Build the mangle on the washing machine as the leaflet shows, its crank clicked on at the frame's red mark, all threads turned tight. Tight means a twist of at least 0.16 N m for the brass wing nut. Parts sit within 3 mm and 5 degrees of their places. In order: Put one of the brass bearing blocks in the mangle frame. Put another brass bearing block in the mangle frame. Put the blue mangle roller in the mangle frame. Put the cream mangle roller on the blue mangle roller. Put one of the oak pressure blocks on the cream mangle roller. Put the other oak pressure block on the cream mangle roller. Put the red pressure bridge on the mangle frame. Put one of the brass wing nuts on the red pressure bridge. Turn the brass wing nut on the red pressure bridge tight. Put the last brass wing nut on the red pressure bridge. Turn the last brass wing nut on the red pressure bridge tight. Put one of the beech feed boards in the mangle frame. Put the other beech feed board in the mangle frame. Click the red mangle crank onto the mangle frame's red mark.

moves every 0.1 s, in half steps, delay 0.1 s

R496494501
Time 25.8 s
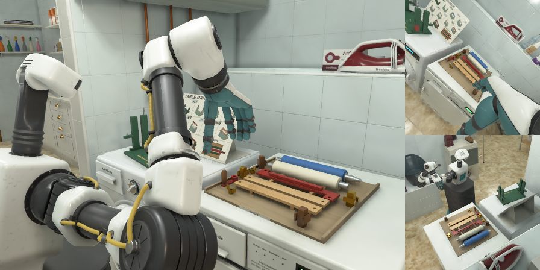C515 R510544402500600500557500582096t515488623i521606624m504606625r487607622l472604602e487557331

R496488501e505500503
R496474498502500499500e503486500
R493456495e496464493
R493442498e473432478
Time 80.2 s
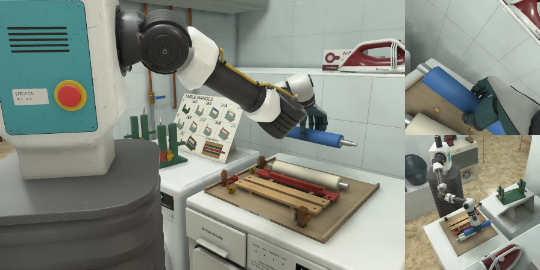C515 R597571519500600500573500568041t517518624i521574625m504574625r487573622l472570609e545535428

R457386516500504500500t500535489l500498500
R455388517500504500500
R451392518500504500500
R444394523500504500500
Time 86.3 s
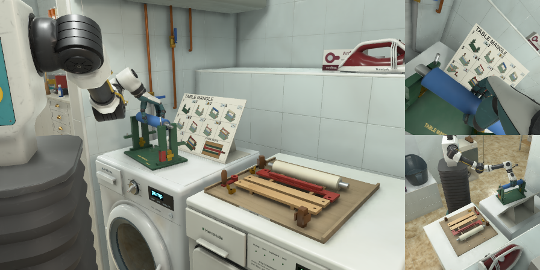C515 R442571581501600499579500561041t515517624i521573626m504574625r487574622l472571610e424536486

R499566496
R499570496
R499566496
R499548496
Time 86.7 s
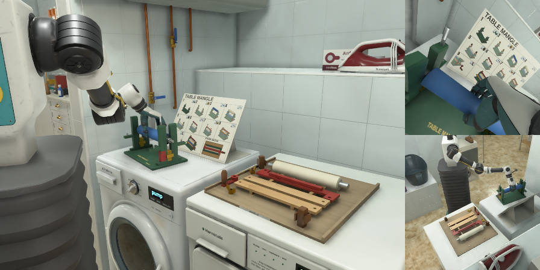C515 R442587580501600499579500561041t515517624i521573626m504574625r487574622l472571610e424539484

R499526496
R499504496
Rt501536489l499497499
R499492496
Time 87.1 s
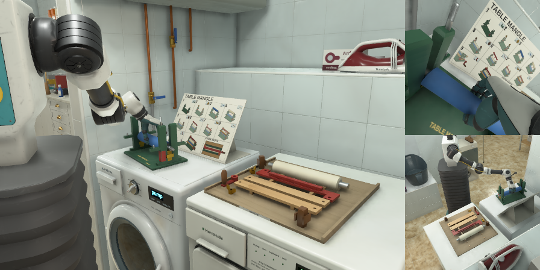C515 R442594580501600499579500561041t515517624i521573626m504574625r487574622l472571610e423539484

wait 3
R499496496t500519496i500490498m500495499r500497500l500499500
Rt499500500i500499500m500499500r500499500l501500500
Rt500498500i500502500m500502500r500502500l500502500
Rt500497500i500504500m500504500r500505500l499504500
Rt500492500i500510500m500511500r500511500l499515500
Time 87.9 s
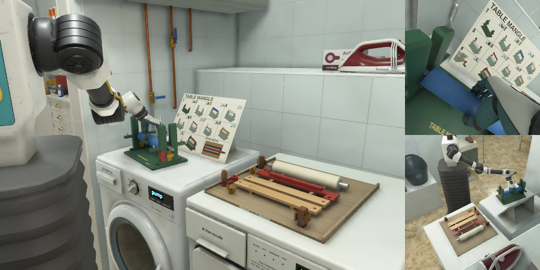C515 R442594581501600499579500561045t515514625i521574626m504574626r487574622l472571609e423538485

Rt500491500i500510500l501512500
Rt500496500i500506500m500506500l501510500
Rl501503500
R497482496t500502500l500502500
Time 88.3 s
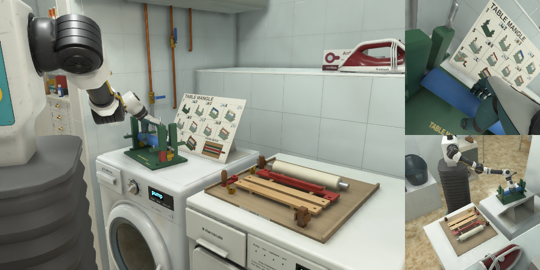C515 R442594580501600499579500561063t515507625i521584626m504585626r487585622l472585609e423538485

R497458496
R499434496
R501416496t500501500
R499406496
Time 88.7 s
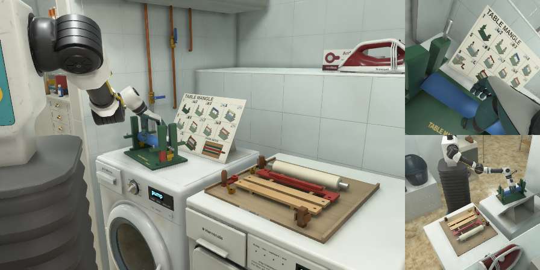C515 R442586580501600499579500561061t515509625i521584626m504585626r487585622l472587609e424539484

R497402496
R498400498
R500396498
R499398496
